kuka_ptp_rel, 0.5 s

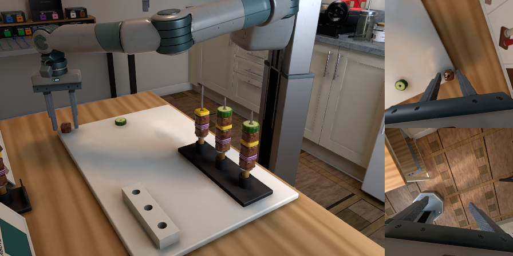R joints -18 128 24 123 -58 72 -130, 450 -369 294, 0 0 -100, -14 -99 0, 128. L joints 82 30 -87 57 -96 85 -61, 771 305 39, 0 0 -100, 100 5 0, 49. Torso joints 722. Base. Camera 591 1272 496, -20 -87 -46, -98 21 1

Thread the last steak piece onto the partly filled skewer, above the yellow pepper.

L: PTP_REL {A1 0.82, A2 1.10, A3 0.14, A4 2.00, A5 0.28, A6 1.04, A7 0.61}
L: GRIP(27.2)
